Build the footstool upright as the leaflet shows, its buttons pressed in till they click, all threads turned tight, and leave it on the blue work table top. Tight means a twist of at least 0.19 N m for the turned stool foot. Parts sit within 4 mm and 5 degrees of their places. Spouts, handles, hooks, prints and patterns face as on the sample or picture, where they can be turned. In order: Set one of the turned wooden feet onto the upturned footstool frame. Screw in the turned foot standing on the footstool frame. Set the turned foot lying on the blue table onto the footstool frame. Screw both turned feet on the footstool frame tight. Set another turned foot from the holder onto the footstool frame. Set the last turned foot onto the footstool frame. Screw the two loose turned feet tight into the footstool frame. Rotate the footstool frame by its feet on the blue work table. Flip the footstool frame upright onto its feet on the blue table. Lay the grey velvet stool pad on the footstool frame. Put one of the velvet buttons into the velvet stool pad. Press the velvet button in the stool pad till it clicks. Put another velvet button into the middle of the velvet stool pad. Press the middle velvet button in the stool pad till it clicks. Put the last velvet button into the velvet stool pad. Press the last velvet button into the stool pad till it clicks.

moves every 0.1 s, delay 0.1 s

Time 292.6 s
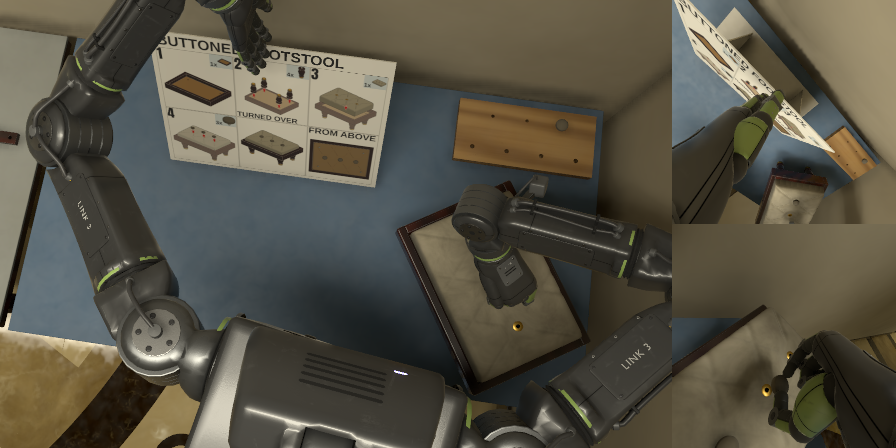C580 R567765273500600500562500422009t517530607i518562608m507545564r490543557l478541552e612694262 L487716359588545484543411486030t555396575i527356597m504346602r482355598l460377585e408709317

hold
hold
hold
hold
R500506497500500501500
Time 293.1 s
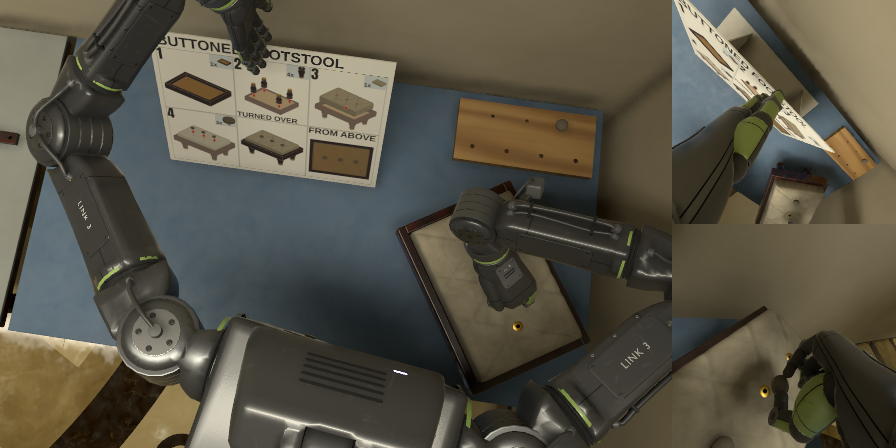C580 R567765273501600500563500422009t517530607i518562608m507545563r490543557l478541552e611694262 L487716359588545484543411486030t555396575i527356597m504346602r482355598l460377585e408709317

R500512495
R500513495
R500511496
R500509498
